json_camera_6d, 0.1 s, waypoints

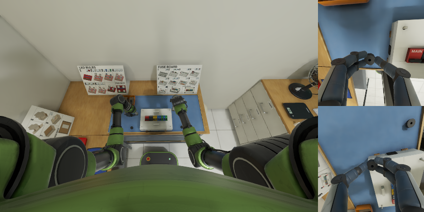R 132 12 1000, 0 45 89, -9 89 -45, 15, tips 0 -16 144, 12 16 146, -12 16 146. L -230 75 963, -11 44 89, 99 14 5, 15, tips 0 16 145, 12 -17 146, -12 -17 146. Base. Head 0 63. Camera 1027, 0 -45 -89
{"right": {"position": [0.132, 0.012, 1.000], "rotation": [0.996, 0.078, -0.034, -0.085, 0.890, -0.448], "gripper": 0.015, "thumb": [0.000, -0.016, 0.144], "index": [0.012, 0.016, 0.146], "middle": [-0.012, 0.016, 0.146]}, "left": {"position": [-0.230, 0.075, 0.963], "rotation": [0.107, -0.887, 0.448, 0.988, 0.143, 0.049], "gripper": 0.015, "thumb": [0.000, 0.016, 0.145], "index": [0.012, -0.017, 0.146], "middle": [-0.012, -0.017, 0.146]}, "base": [0.000, 0.000, 0.000], "head": [0.001, 1.098]}

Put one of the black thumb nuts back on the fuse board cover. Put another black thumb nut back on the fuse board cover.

{"right": {"position": [0.115, 0.009, 0.994], "rotation": [0.994, 0.099, -0.042, -0.107, 0.888, -0.447], "gripper": 0.000, "thumb": [0.000, -0.006, 0.141], "index": [0.012, 0.007, 0.143], "middle": [-0.012, 0.006, 0.143]}, "left": {"position": [-0.191, 0.044, 0.975], "rotation": [-0.429, -0.808, 0.404, 0.903, -0.369, 0.220], "gripper": 0.001, "thumb": [0.000, 0.006, 0.141], "index": [0.012, -0.009, 0.143], "middle": [-0.012, -0.008, 0.143]}, "base": [0.000, 0.000, 0.000], "head": [0.017, 1.089]}
